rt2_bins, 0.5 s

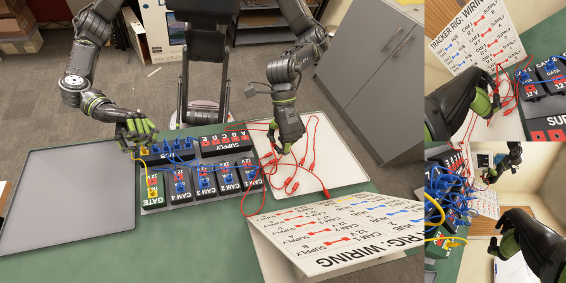R 688 -101 192, 76 40 -51, -25 91 33, 11, tips 17 29 106, 17 66 108, 6 44 74, -10 40 66, -21 39 60. L 599 266 123, 4 -3 -100, -89 -45 -3, 2, tips 18 -33 107, 19 -56 109, 7 -45 63, -10 -43 56, -22 -42 51. Base. Camera 940 67 625, -57 1 -82, -5 100 5

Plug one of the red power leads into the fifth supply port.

0 128 128 128 128 128 128 225 128 128 128 128 128 128 128 128 128 128 128 128 128 128 128 117 46 127 81 103 177 255 128 128 128 128 128 128 128 128 128 128 128 128 128 128 128 128 128 128
